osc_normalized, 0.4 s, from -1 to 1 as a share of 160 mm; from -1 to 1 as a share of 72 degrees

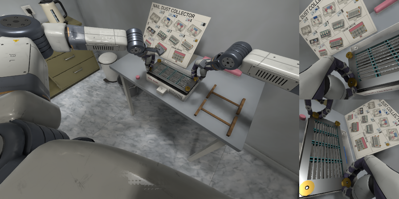R 624 -26 92, 0 0 -100, 78 63 0, 17, tips 15 29 124, 24 61 125, 7 61 125, -10 42 56, -22 42 51. L 608 236 93, 0 0 -100, -100 2 0, 17, tips 15 -30 124, 24 -63 126, 6 -61 125, -10 -42 56, -22 -42 51. Base. Head 23 54. Camera 117 28 520, 54 23 -81, 39 -92 0

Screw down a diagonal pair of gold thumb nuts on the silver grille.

[-0.005, 0.002, 0.004, 0.004, -0.007, -0.378, 0.97, 0.001, -0.012, 0.007, -0.003, 0.004, 0.007, -0.004, 0.001, 0.006, 0.000, 0.000, 0.000, 0.000, 0.000, 0.000, 0.004, -0.001, 0.005, -0.002, -0.006, -0.380, 0.96, -0.003, -0.019, -0.008, 0.004, 0.011, -0.003, 0.000, 0.010, -0.006, 0.000, 0.000, 0.000, 0.000, 0.000, 0.000, 0.000, 0.000, 0.000, 0.000, 0.000]
